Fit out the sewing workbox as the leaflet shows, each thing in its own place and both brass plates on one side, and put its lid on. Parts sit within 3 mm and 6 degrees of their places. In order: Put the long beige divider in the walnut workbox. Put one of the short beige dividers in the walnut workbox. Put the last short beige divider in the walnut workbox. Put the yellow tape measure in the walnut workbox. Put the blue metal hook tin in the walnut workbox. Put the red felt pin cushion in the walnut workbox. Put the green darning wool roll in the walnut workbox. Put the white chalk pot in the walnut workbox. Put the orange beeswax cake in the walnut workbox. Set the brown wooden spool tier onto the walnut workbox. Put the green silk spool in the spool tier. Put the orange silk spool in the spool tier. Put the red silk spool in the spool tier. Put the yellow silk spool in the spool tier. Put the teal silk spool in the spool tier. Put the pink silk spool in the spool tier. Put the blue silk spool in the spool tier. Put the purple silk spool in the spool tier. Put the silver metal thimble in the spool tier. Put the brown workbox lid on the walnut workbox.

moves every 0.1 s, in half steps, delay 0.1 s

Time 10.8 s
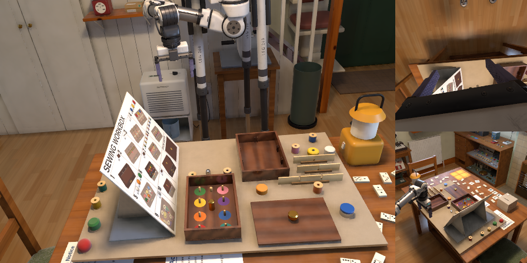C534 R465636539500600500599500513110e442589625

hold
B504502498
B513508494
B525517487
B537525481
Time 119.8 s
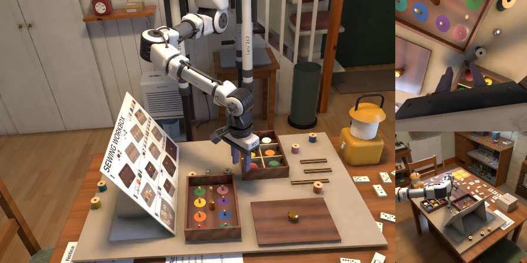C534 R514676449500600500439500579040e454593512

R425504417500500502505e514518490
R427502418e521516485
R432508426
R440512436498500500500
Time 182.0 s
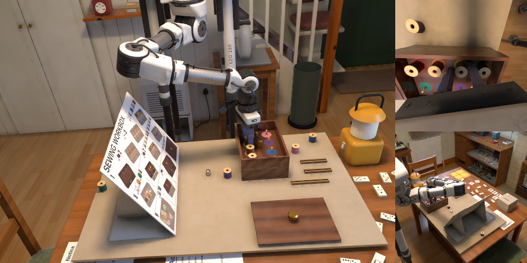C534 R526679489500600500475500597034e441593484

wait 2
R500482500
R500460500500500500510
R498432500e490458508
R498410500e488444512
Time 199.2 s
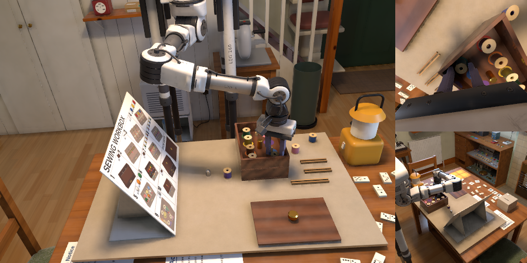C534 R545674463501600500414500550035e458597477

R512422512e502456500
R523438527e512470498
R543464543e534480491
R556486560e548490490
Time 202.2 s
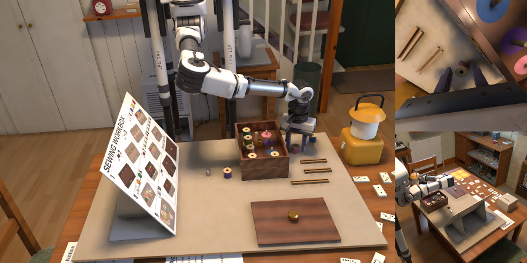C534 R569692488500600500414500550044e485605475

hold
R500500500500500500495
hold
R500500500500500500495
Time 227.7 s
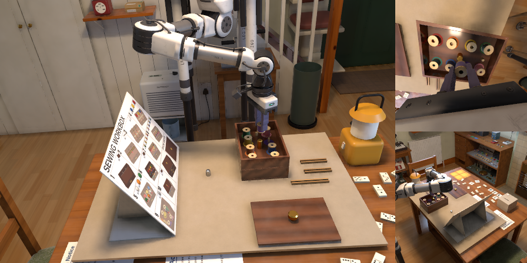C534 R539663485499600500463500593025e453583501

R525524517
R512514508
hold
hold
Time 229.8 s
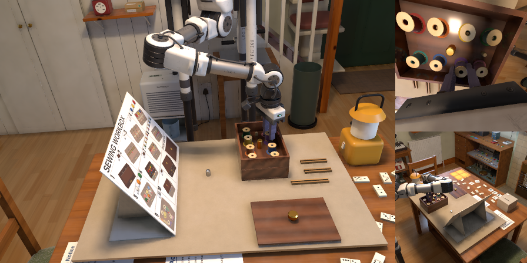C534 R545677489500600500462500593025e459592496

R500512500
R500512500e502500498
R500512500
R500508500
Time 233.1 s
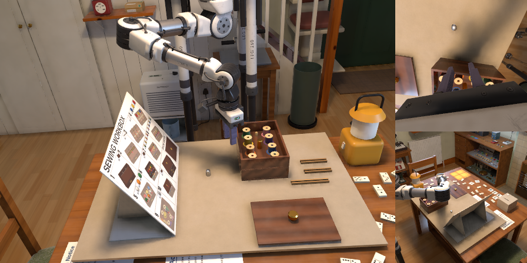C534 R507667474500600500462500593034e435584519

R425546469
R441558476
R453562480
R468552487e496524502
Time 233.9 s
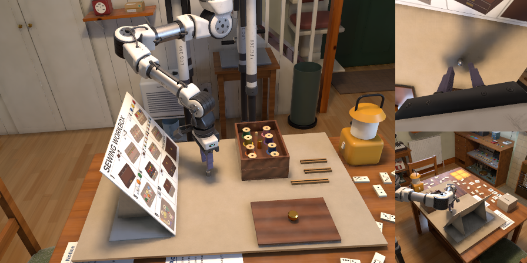C534 R489684466500600500462500593034e430593526

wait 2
R504508498
R508518498
R508530498
R506534498
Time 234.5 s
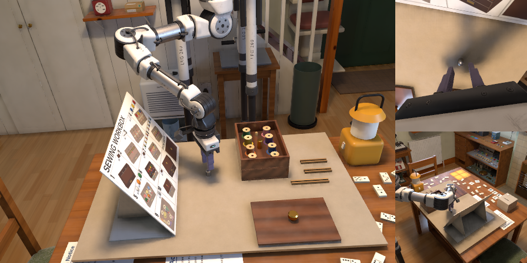C534 R490686466500600500463500593034e430594525

R504530498
R502520500
R500510500
hold
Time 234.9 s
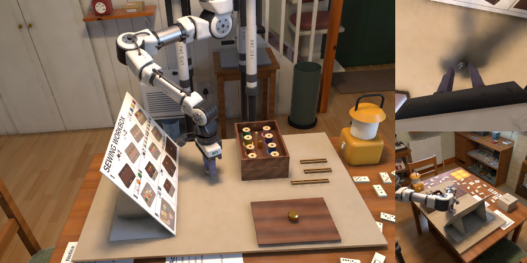C534 R491692466500600500462500593034e431598524

hold
R500500500500500500495
hold
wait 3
R500500500500500500495
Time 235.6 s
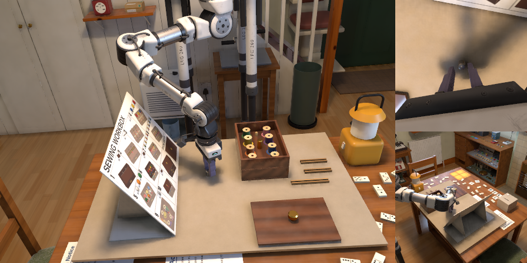C534 R491692466500600500462500593029e431598524

hold
R500500500500500500495
hold
R500500500500500500495
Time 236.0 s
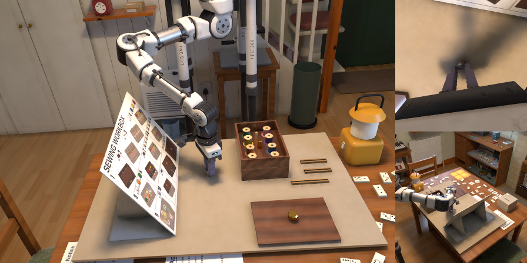C534 R491692466500600500462500593019e431598524

hold
R500500500500500500495
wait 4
R500482500
R500460502500498500500e496472506
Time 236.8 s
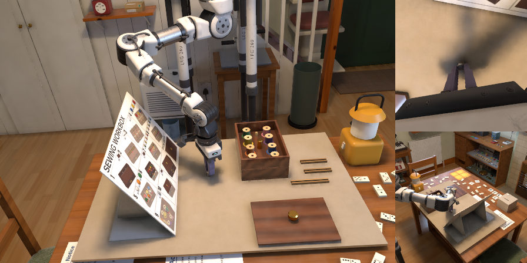C534 R491692466500600500462500593015e431598524

R504432504500494500500e496454508
R510414508500490500500e496448510
R520412515500486500500e498448510
R527422521500486500505e500454508
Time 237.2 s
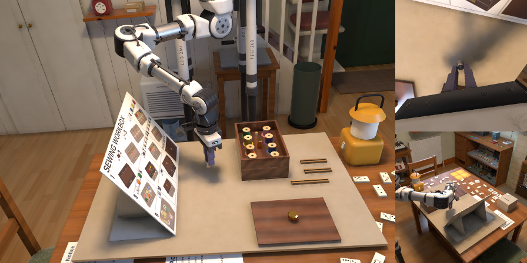C534 R491680467500600500459500591015e430590525

R537438529502486500500e504462502
R545454536502486500500e506472496
R558472546500486500500e510482488
R568486554500484500500e515490478
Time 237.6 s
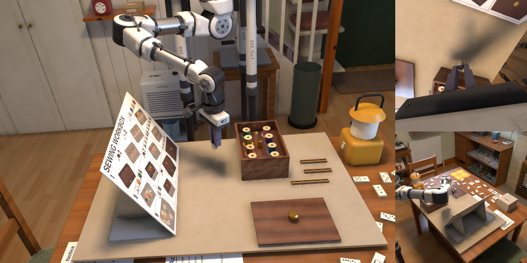C534 R499666473500600500450500586015e431582526

R580496563500482498500e521496469
R586498565500482498500
R588500569500480500500
R588502569502480500500
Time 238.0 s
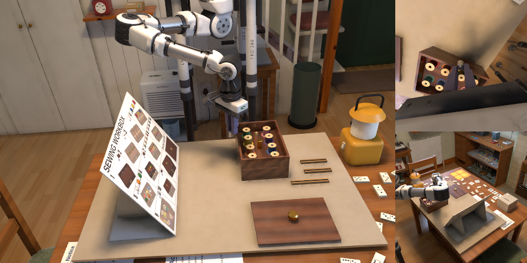C534 R515664485500600499440501580015e435581520

R580508565502484500500e552506442
R568512554500488500500e552508446
R549516540e539510459
R531516525
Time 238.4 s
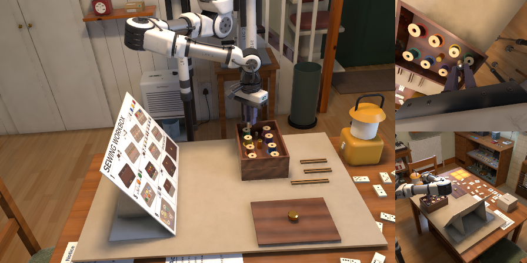C534 R531666498499600499431500572015e446582508

R514510510
hold
R500500500
hold
R500500500502504500500
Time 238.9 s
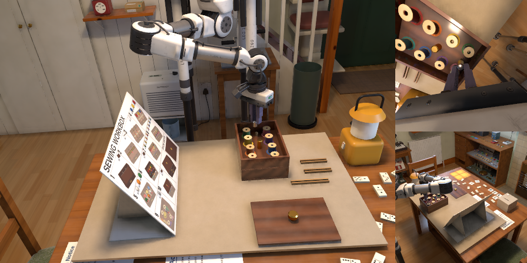C534 R535668501500600499430500571015e449584505

R500498500502526500500
R502496500500552498500
R502494500500566498500e496504502
R502496500500570498500
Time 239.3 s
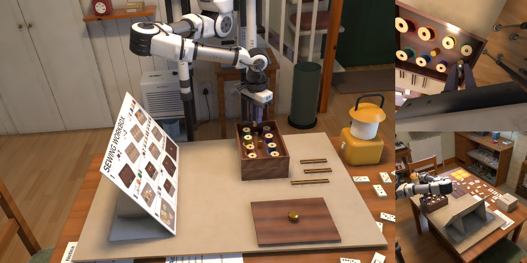C534 R536667501500600500444500583015e449585505

R504498500500570500500
R506500500502568500500e502506496
R508504500502554498500
R508508500500538498500
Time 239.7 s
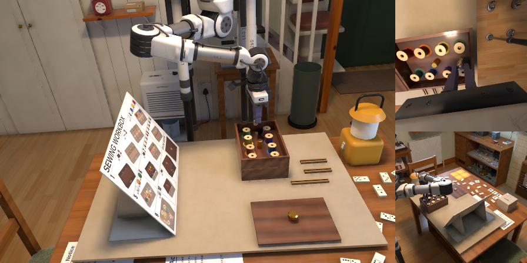C534 R537667501501600500496500600015e449586505

R504506500500520500500
hold
hold
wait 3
R502500502
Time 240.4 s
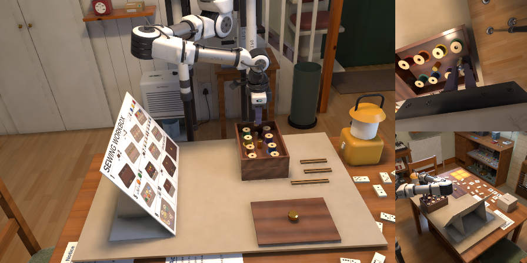C534 R537668501501600500509500600015e449587504

hold
hold
hold
R500504500
R500508500
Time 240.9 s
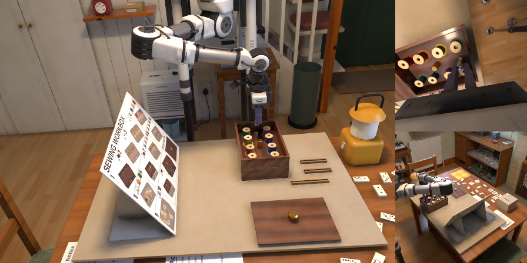C534 R538668502501600500509500600015e449587504

R500510500
R500512500
R500512500
R500512498
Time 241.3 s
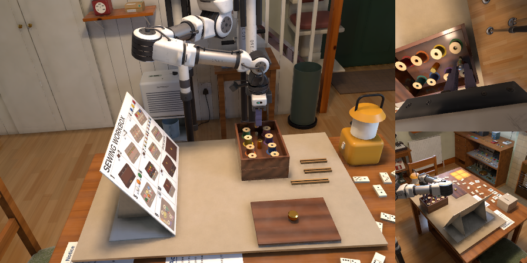C534 R538670502501600500509500600015e450589503

R498512500
R498512500
R500512500
R500512500
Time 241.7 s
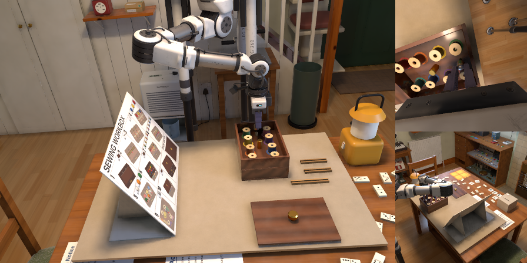C534 R537673501501600500509500600015e450590503

R500512500
R500510500
R500510500
R500512500
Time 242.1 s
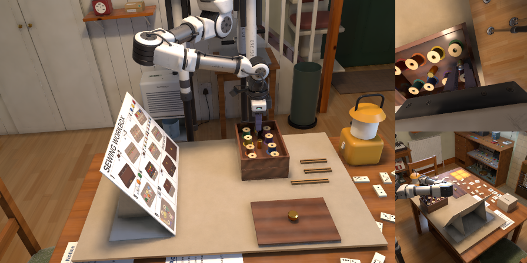C534 R537675501501600500509500600015e450592503

R500512500
R500512500
R500512500
R500512500e504500496
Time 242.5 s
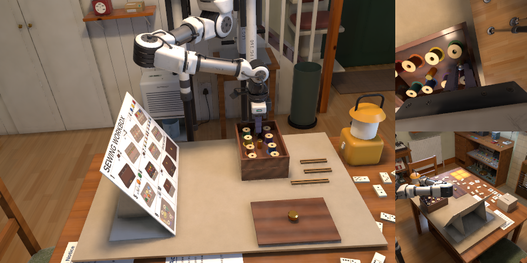C534 R537677501501600500509500600015e450593503

R500512500
R500510500
hold
R500500500
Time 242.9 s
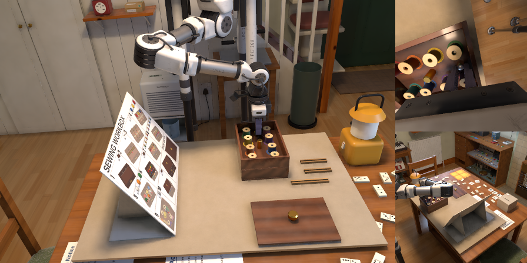C534 R537680501501600500509500600015e451594502

R500498500
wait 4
R500498500500500500514
R500496500500500500509
R500498500
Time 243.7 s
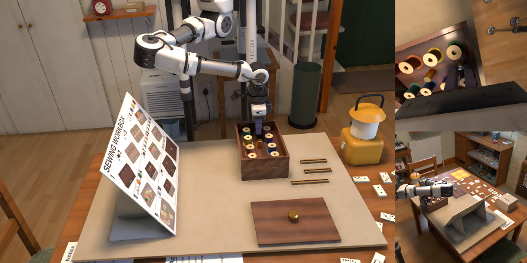C534 R537679501501600500509500600015e451594502

hold
hold
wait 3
R500482500
R500466500
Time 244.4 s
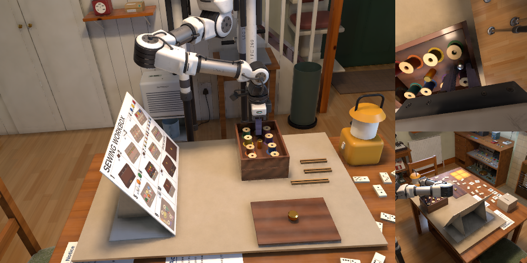C534 R537679501501600500509500600024e451594502

R500454496
R500456486500502500522
R503466458500510500500
R508480428500520500500e510488492
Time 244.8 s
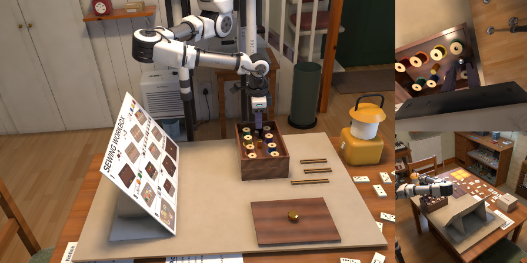C534 R537671500501600500509500600024e450589503

R511490406500536500500e521496485
R513496396500548500500e525502481
R514500392500556500500
R512500390500558500500
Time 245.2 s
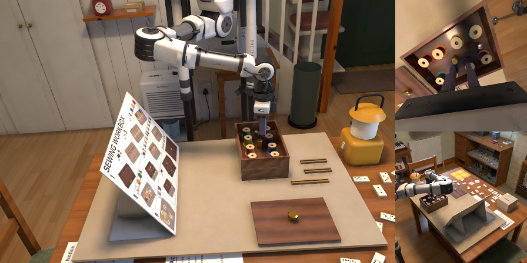C534 R539668486501600500528500596024e453588501

R512500390500556502500e537510473
R512502392500556502500e543506471
R514502392498556500500e547508472
R512502390498556500500e549508474
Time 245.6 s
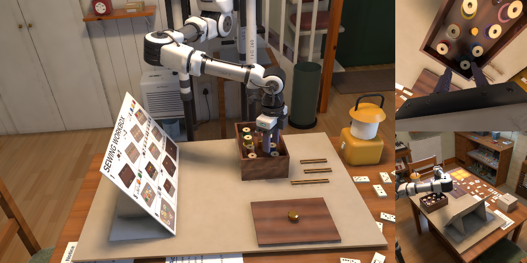C534 R542668460500600500568499574046e461591495

R512500390498556500500
R512502392498556502500
R512506394500556500500
R511514396500556500500e575518472
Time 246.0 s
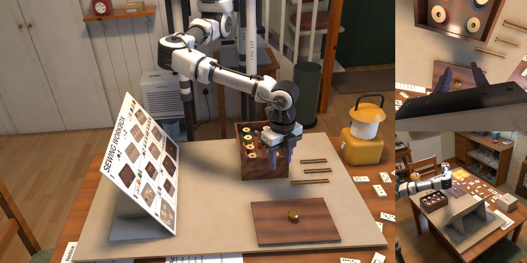C534 R544668437500600500591500541046e473593489

R511528402498554500500
R511542414498548502500
R508554430498538502500
R506558442498526500500
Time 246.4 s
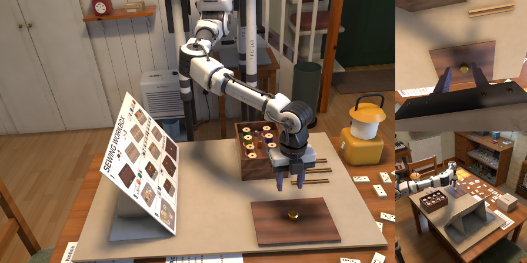C534 R547673417500600501600500504046e489599485

R503550460498514500500
R503534476
R502516490
hold
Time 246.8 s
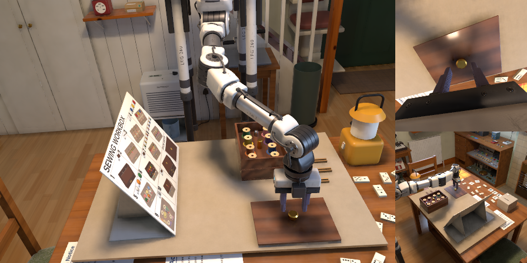C534 R548682409500600501600500491046e501606483

R500502500
hold
R500502500
R500510502
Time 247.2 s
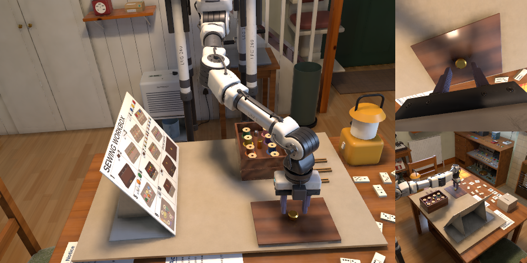C534 R548683408500600500600500491046e501607483

R498520504
R498530504e504508500
R498534502
R500528500
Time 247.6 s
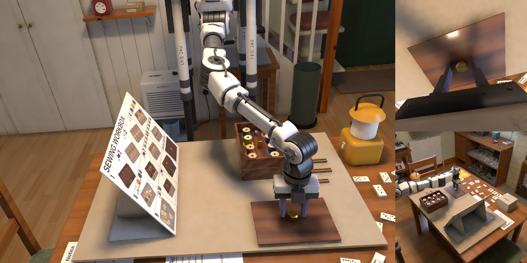C534 R547688409500600500600500491046e501608484

R500520500
R500510500
hold
R500500500
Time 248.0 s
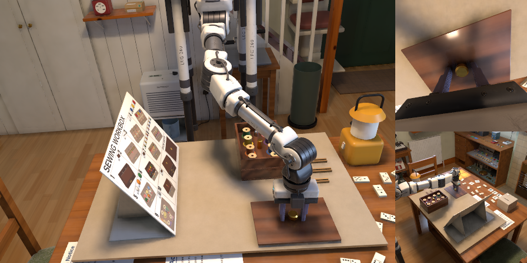C534 R547692409500600500600500491046e502611484

R500500500500502500460
R500500500500502500460
R500500500500500500460
R500500500500500500460
R500500500500500500470
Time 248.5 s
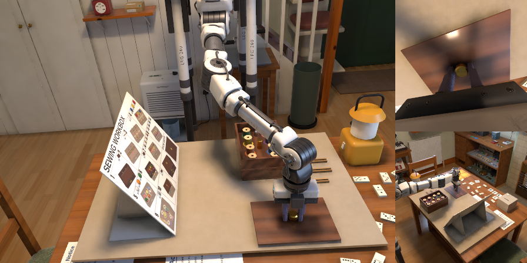C534 R547692409500600500600500491028e502611484

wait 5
R500484500
R500464502500498500500
R500434504500488500500
R498414510500476500500
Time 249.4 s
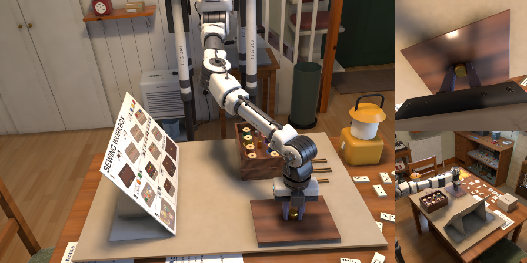C534 R547689409500600500600500491027e501609484

R495408518500464500500e458446501
R495420528500456500500e454446502
R495434540500456500500
R492448552502458500500
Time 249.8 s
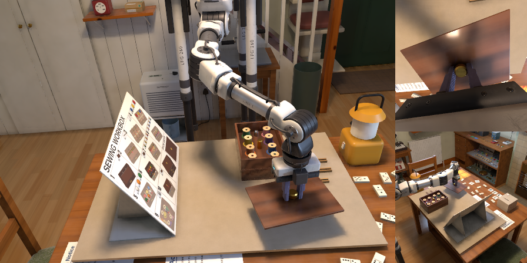C534 R547671413500600499599500515027e493599484

R490462562502458500500
R488478572500456500500
R487490580500454500500e435482520
R487496586502452498500e439482522
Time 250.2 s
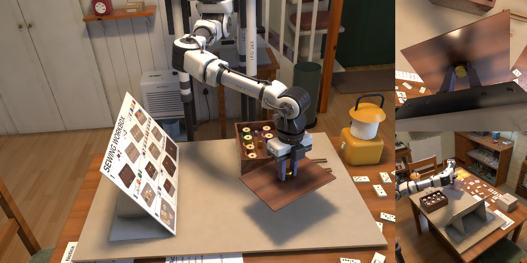C534 R545664423500600499591500541027e480593487

R487498588502452498500
R485502588502452500500
R487498586502452500500
R487498586502450500500e455492525
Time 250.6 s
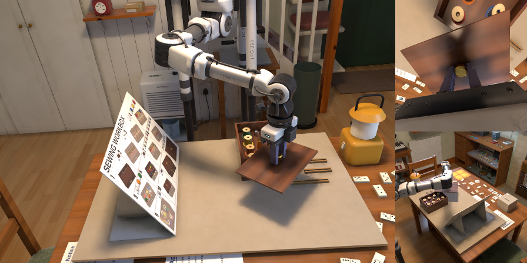C534 R542663443500600499569500572027e467591492

R487498588500450500500e457488525
R487500588500452500500e459490525
R487502588502452500500e463492525
R487502586502454500500
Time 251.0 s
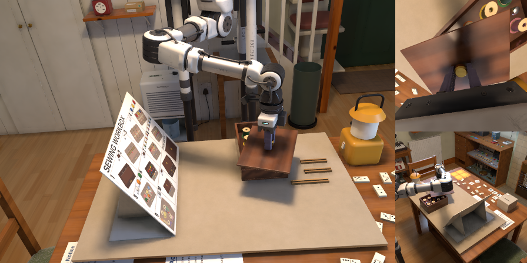C534 R540663458500600499543500590027e458589497

R487506582502460500500
R489510576500472500500
R492514556500484500500
R495514536e490500508
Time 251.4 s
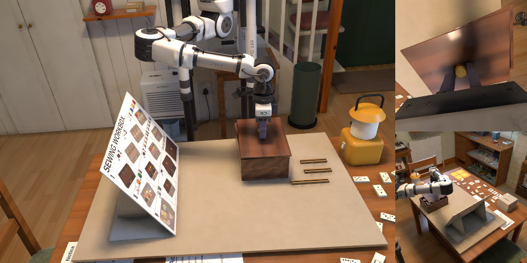C534 R537665478500600500512500599027e451589502

R497508516
R500502506
hold
hold
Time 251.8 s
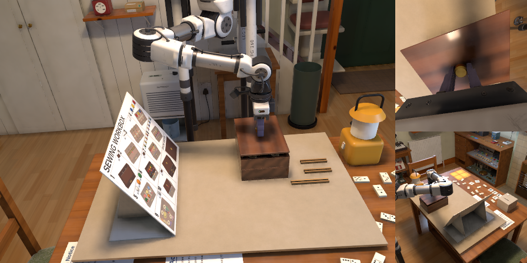C534 R536667482500600500509500600027e450589503

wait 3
R502504500
R502510500
R502512500
R500510500
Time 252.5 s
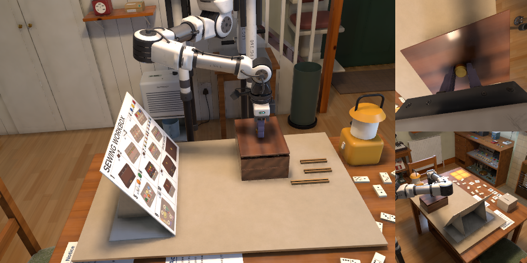C534 R536668482500600500510500600027e450590503

R500508500
R500508500
hold
hold
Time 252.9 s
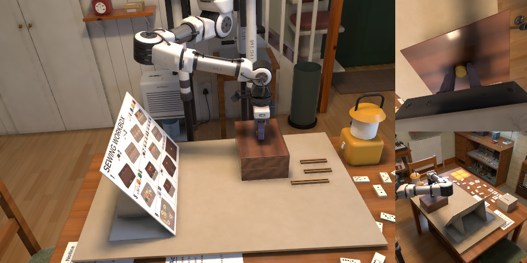C534 R536670482500600500510500600027e451591502

R500502500500500500515
hold
hold
hold
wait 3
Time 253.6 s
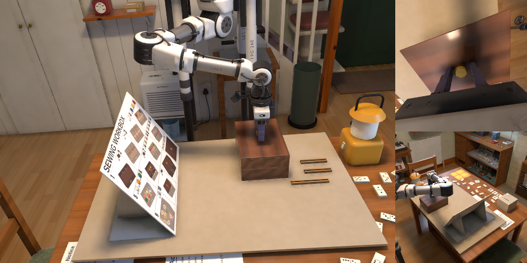C534 R536670482500600500510500600042e451591502

hold
R500484500
R500466500500500500538
R500442504e496466506
R500426510e492454512
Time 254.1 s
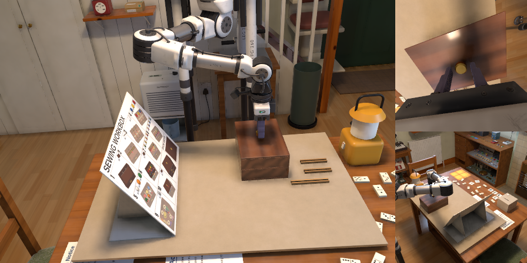C534 R536666482500600500510500600043e450590503

R499418526
R499422542
R498434552
R500450554
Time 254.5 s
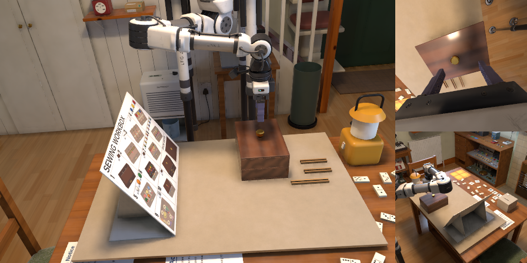C534 R536649489500600500510500600080e449581506

R501468544e496476510
R499482528
R500492514
hold
